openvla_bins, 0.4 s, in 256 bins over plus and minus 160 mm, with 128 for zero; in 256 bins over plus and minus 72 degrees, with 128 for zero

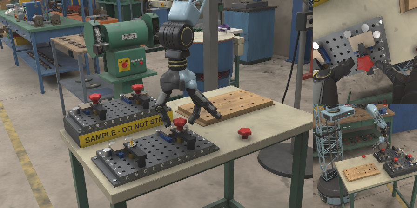R 77 51 1170, 6 93 35, 99 -11 12, 57, tips 0 -41 176, 30 125 157, 0 39 178, -30 122 159. Camera 570, -6 -93 -35

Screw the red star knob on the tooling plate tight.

128 128 128 128 128 128 78 128 133 128 128 128 128 128 124 128 128 128 128
